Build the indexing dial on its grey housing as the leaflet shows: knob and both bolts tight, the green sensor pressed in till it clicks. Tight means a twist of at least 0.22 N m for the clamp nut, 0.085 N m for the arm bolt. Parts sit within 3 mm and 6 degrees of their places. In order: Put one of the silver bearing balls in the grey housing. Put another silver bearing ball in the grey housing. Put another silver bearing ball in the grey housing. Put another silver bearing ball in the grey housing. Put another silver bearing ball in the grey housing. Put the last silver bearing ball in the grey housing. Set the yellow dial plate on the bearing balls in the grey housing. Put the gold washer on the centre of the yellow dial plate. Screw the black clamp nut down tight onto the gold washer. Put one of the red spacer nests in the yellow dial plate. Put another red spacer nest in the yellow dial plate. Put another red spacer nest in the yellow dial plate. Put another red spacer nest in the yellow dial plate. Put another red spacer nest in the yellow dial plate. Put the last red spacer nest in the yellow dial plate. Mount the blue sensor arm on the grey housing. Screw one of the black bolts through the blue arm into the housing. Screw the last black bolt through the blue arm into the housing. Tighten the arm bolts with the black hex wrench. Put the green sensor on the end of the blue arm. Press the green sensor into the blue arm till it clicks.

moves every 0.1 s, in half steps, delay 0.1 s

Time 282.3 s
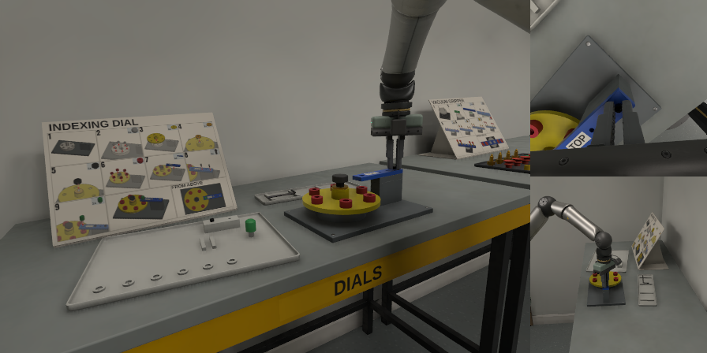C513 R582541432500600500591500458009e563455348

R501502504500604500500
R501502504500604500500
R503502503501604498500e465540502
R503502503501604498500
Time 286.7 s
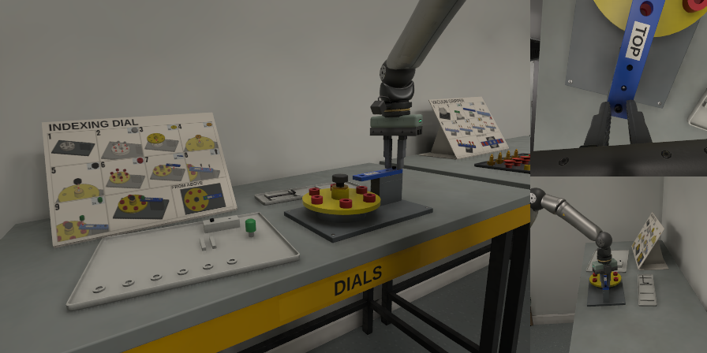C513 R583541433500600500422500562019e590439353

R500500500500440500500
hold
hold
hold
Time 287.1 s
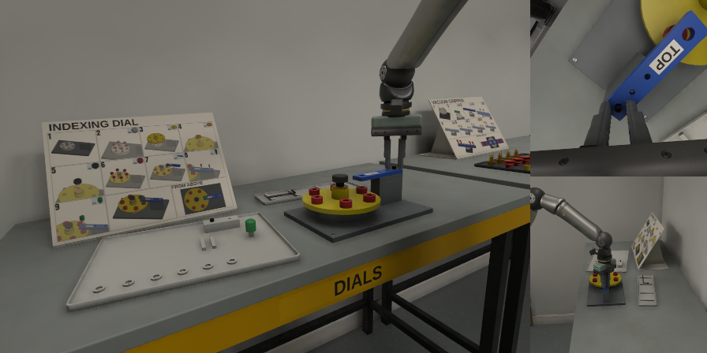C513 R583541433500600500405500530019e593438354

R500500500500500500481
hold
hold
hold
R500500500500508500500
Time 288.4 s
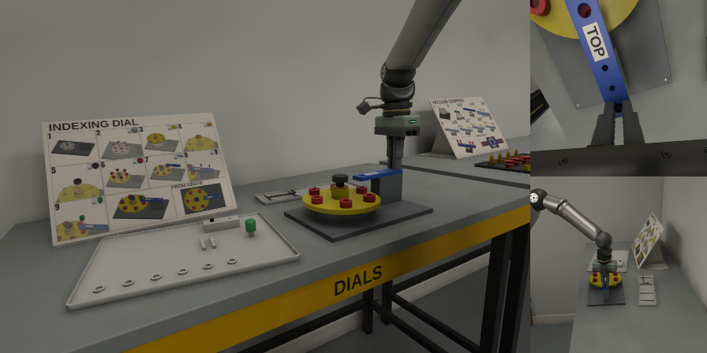C513 R583541432500600500485500599009e584441352

R499500502500604500500
R499500502502604499500
R499500502502602499500
R499500502500602500500
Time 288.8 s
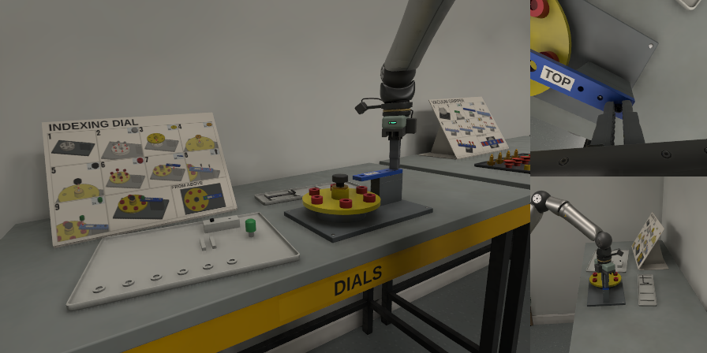C513 R583541432500600500568500574009e575446350

R499500502500602500500e460528497
R499500504500604500500
R499500504502604499500
R501500504502604499500
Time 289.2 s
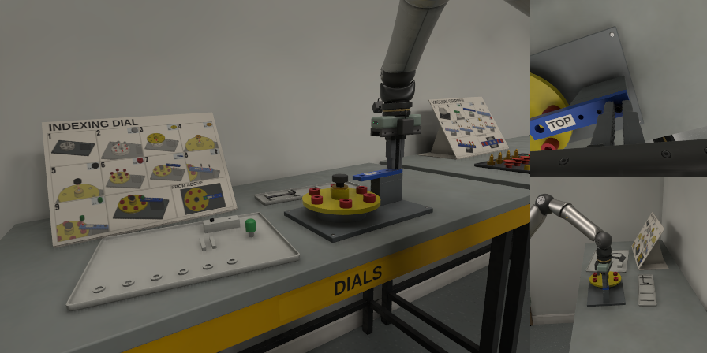C513 R583541432500600499600500504009e567452349

R501500504502602499500e460534499
R501500504500602500500
R501500504500604500500
R501502504501604498500e466538499
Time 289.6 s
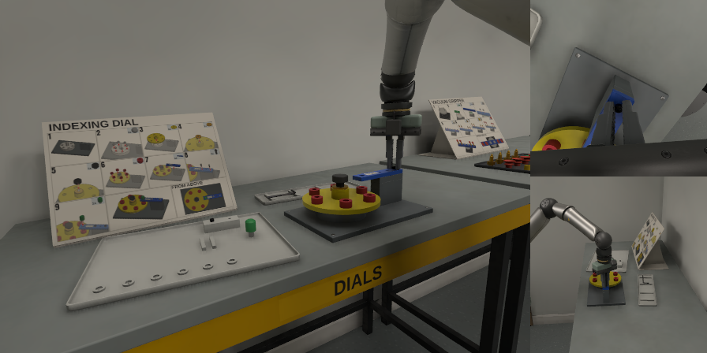C513 R582541432499600499574500432009e559459348

R501502504501604498500
R503502503500604500500e470540503
R502502501500604500500
R502502501501602498500
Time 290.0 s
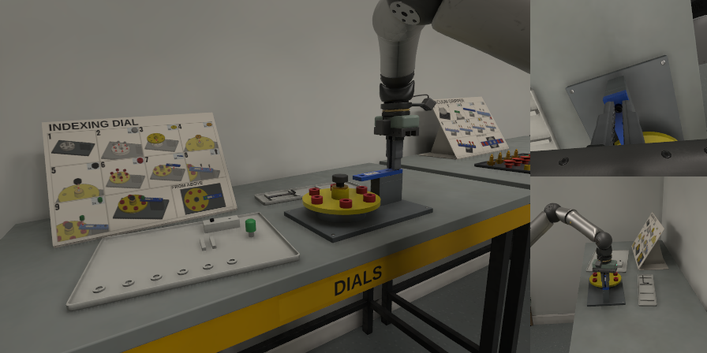C513 R582541432499600500503500400009e552467349

R502502501501602498500e476540503
R502502501500596500500
R502502501500560500500
hold
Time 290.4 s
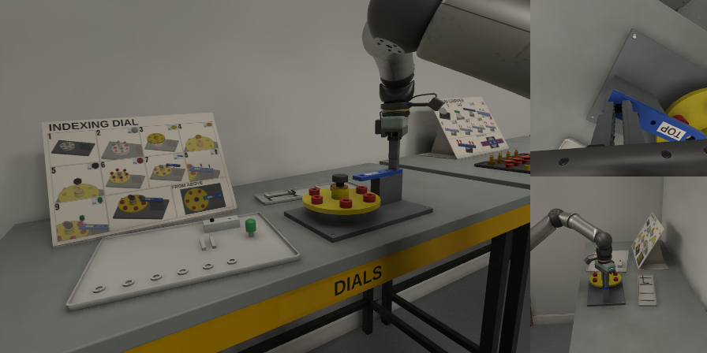C513 R582541432500600500437500422009e549473349

hold
hold
R502502501499500498510
hold
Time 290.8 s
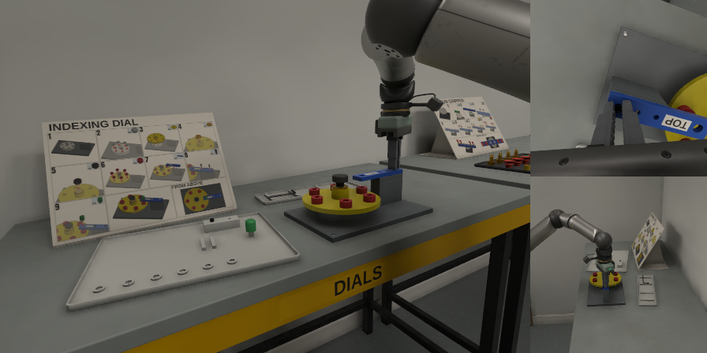C513 R582541432500600500434500425010e549473349

R502502499500500500500
R499500498
R500500500500476500500
R500500500500434500500e508484498
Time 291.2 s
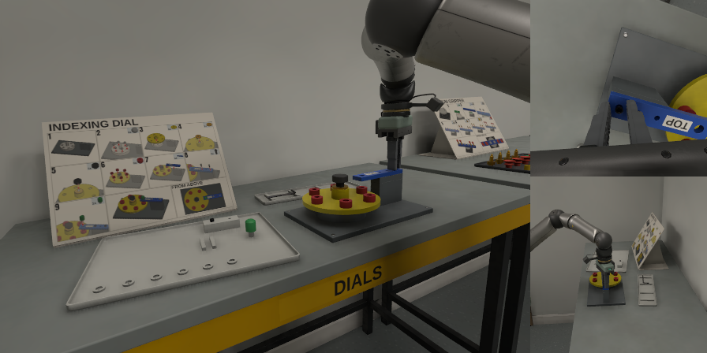C513 R583541433500600500439500420019e549472349

R500498500500408500500
R500500500500398500500
R500500500500398500500e524464497
R500500500500398500500
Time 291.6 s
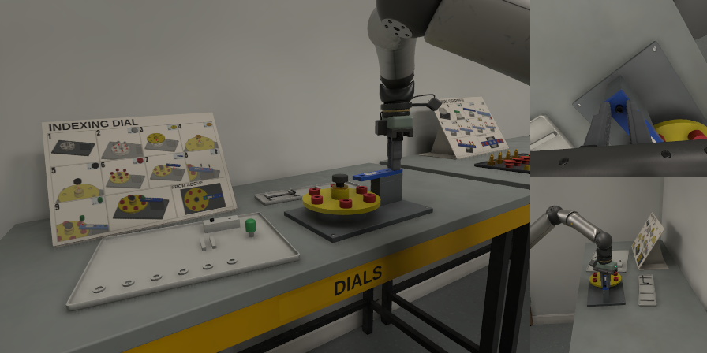C513 R583541432500600500509500400019e553466349

R500500500500396500500e527466498
R502498499500396500500
R500498500500398500500
R500500500500398500500e530468502
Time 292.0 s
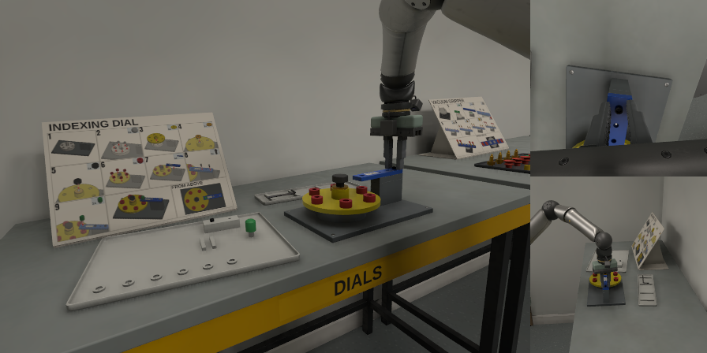C513 R583541432500600500577500436019e560457348

R500500500500398500500
R498500501500398500500
R500498500500398500500e534472503
R500498500500398500500
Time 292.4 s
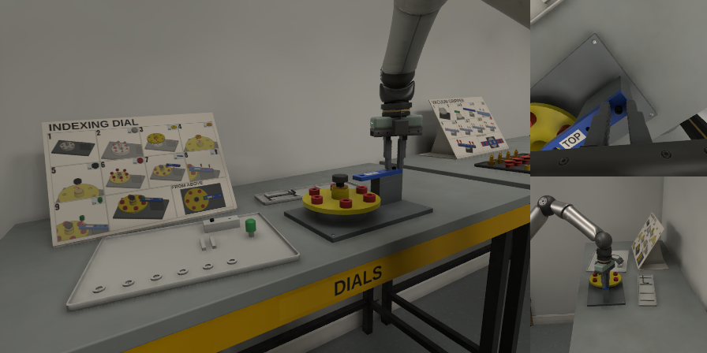C513 R583541433500600500600500499019e566452349

R500500500500396500500
R500500500500396500500e535478504
R500500500500398500500
R500500500500398500500
